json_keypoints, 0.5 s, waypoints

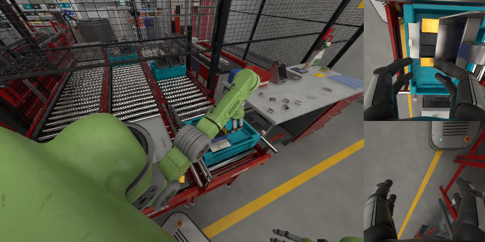R 355 -292 43, 0 0 -100, 0 100 0, 126, tips 18 -74 147, 18 74 147, -18 74 147, -18 -74 147. L 568 169 250, 1 1 -100, 42 91 1, 48, tips 18 32 146, 18 -32 146, -18 -32 146, -18 32 146. Base. Head 43 46. Camera 92 55 726, 51 48 -72, 68 -73 0
{"right": {"points": [354.9, -292.0, 162.9, 354.7, -364.9, 42.8, 354.7, -218.8, 42.9], "thumb": [18.4, -73.8, 146.7], "index": [18.4, 73.7, 146.7], "middle": [-18.4, 73.7, 146.7], "ring": [-18.4, -73.7, 146.7]}, "left": {"points": [567.4, 168.3, 370.2, 582.7, 200.2, 250.5, 554.1, 138.1, 249.8], "thumb": [18.4, 32.3, 146.4], "index": [18.4, -32.1, 146.5], "middle": [-18.4, -31.9, 146.4], "ring": [-18.4, 31.8, 146.4]}, "base": [0.0, 0.0, 0.000], "head": [0.750, 0.799]}

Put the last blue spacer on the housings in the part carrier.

{"right": {"points": [354.8, -292.0, 162.8, 354.6, -365.0, 42.8, 354.6, -218.9, 42.8]}, "left": {"points": [589.8, 185.2, 389.6, 603.5, 207.2, 270.0, 583.8, 164.2, 269.2], "thumb": [18.4, 20.4, 146.4], "index": [18.4, -20.3, 146.5], "middle": [-18.4, -20.2, 146.4], "ring": [-18.4, 20.0, 146.4]}, "base": [0.1, 0.1, 0.000]}
